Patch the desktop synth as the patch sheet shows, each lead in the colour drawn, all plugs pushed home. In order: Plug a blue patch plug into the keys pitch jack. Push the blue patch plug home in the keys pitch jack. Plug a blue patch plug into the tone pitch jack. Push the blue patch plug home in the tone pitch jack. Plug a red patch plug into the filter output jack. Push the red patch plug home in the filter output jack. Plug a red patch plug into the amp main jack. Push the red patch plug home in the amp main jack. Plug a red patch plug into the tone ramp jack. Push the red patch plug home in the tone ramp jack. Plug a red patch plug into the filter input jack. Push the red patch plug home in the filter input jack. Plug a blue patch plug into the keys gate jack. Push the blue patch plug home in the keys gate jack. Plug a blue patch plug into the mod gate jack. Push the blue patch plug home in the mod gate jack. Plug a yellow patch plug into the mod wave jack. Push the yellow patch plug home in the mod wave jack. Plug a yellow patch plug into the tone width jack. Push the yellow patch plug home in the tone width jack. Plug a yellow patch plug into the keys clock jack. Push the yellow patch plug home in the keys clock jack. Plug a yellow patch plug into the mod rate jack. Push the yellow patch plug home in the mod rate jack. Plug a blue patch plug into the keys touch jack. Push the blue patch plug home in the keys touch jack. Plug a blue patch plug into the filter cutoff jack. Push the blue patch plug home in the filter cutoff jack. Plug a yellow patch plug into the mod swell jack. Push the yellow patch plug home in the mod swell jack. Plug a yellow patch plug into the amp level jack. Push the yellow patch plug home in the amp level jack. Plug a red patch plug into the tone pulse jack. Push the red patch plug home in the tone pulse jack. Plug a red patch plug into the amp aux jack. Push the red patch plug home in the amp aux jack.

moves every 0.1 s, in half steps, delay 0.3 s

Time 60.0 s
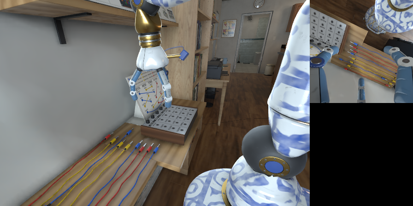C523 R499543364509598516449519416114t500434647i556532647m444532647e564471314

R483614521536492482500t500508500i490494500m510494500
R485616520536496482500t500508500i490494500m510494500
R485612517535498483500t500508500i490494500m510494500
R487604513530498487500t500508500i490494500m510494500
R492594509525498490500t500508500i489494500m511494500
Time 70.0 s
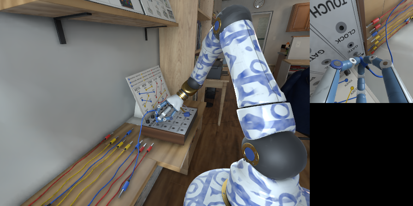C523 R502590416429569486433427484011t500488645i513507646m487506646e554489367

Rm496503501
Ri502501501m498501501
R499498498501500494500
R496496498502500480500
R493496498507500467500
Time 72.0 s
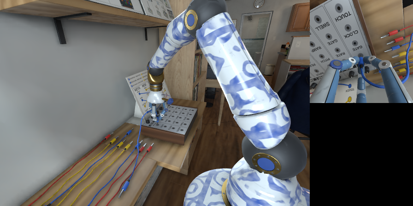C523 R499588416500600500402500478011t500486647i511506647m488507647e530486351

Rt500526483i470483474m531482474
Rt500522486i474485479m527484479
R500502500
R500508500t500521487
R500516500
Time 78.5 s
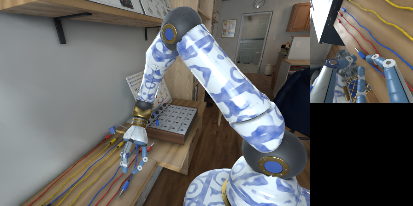C523 R473602346477571433522571567026t500479647i518511646m481511647e515492346

R508522491
R504520499
R502516499
hold
R499508498t500503500i498502501m502502501
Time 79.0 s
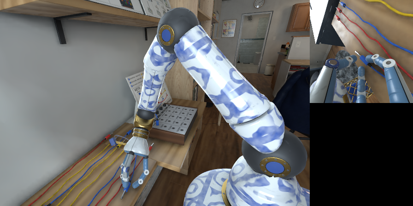C523 R475608340477571433523571567026t500479647i518510646m482510646e513494346

Rt500505500i493500501m507500501
Rt500506500i491499501m506501501
Rt500506500i496502501
Rt500505500i499504501m500504501
Rt500503498i495501498m505502499
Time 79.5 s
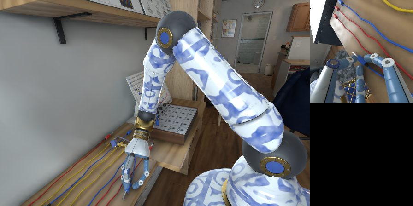C523 R475609340477571433523571567016t500482647i515505646m485504646e512495346

Rt500503498i493500498m506501499
R500500497t500503498
R499498498
R499498498
R500496500
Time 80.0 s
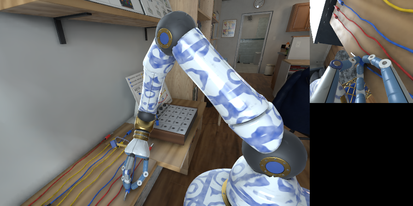C523 R475609340477571433523571567010t500487646i513504646m487504646e512494346

R500486500
R500472500
R502460499
R502456499
R500470500
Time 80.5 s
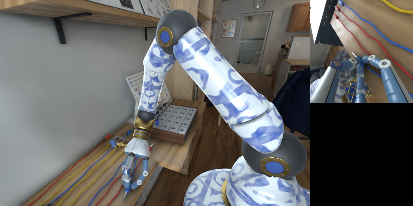C523 R475607340477571433523571567010t500489645i513505646m487505647e514492345

R500488500500500500500
hold
hold
R500492500
R501482502
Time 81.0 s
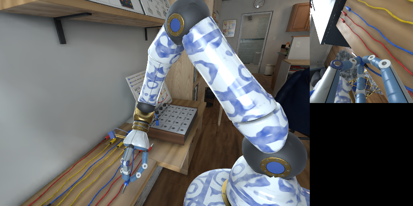C523 R475599339476571434523570567010t500489645i513505646m487505647e518489342

R504466505502494506500
R506452511504488512500
R517444528508480519500
R527442550510472525500
R541448575512464531500
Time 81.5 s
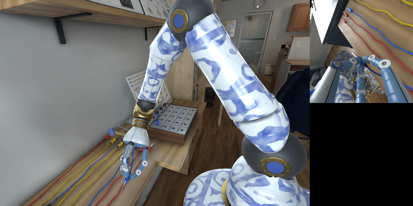C523 R476593341476571434517570569010t500489645i513505646m487505647e522485340

R550454593516462536500
R557458602521462540500
R560460603529464543500
R558464600540468545500
R559466598549468546500
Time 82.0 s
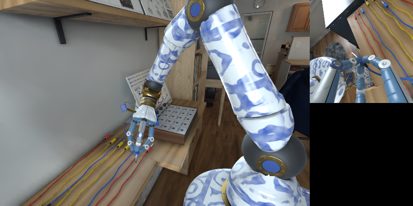C523 R485580359475572435478561576010t500489645i513505646m487505647e532482345

R561472597553470545500
R562480599556470542500
R562488599559470540500
R562494601561468539500
R562500599563470535500
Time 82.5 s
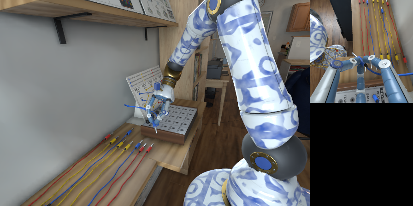C523 R501571387459581457438509578010t500489645i513505646m487505647e545479345

R563502600565472531500
R562502601561474526500
R553506600554478521500
R537514593541486514500e508528555
R522524580525492509500
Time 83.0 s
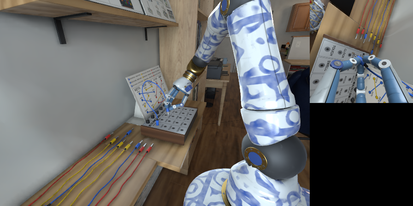C523 R517570415439579489426449544009t500489645i513505646m487505647e553480353

R506536556512496503500
R499540534
R497532515501502502500
R498522504
R499512498
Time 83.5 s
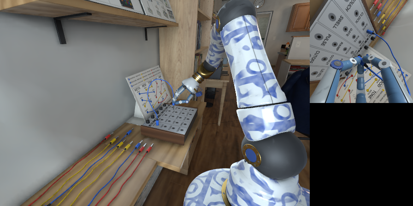C523 R525576436433574501428434520009t500489645i513504646m487505647e553489367

hold
hold
hold
hold
R498508501
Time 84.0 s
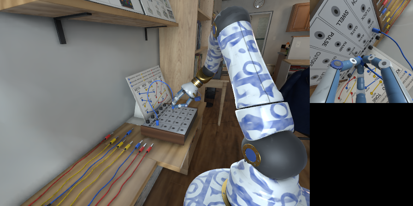C523 R524580437432574502428433520009t500489645i513504646m487505647e553490368

R500518503
R500522503
R500522500
R500520500
R500520500
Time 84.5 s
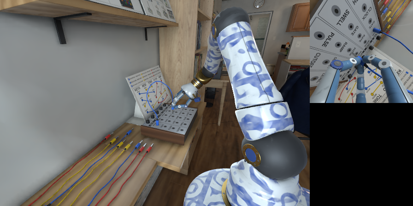C523 R524583437432574502428433520009t500489645i513504646m487505647e553491370

R500518500
R500514500
hold
hold
R500502500
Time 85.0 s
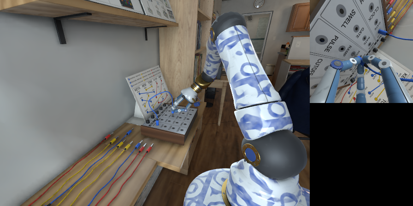C523 R524588437432574502428433520009t500489645i513505646m487505647e553493372

hold
hold
hold
Rt500499501i496500499m504499498
Rt500495501i500503500m500501499
